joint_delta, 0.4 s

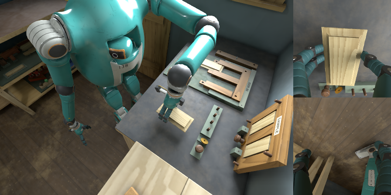R joints -9 7 41 30 -106 30 -72, -34 -403 357, 23 5 -97, -78 61 -16, 126, tips 0 -75 146, 12 74 147, -12 74 147. L joints 92 26 -71 89 82 -91 -4, 442 -35 907, 1 0 -100, -9 100 0, 72, tips 0 46 145, 12 -43 146, -12 -43 146. Torso joints 470. Base. Camera 577 -313 1461, -40 39 -83, 71 70 -1

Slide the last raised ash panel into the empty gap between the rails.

R500500500500501500499500 L442653521696506488551486t500467493i500527495m500527495 B500500500
